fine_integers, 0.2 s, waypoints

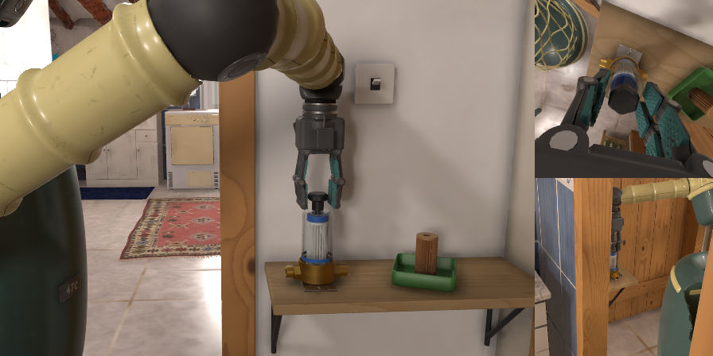R 564 241 985, 0 -1 -100, 95 32 0, 47. Camera 665 -703 1194, -20 96 -18, 98 20 0
56410,24069,98523,18355,25464,-91,4659

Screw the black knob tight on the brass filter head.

56389,24174,98529,11769,29097,-64,4661
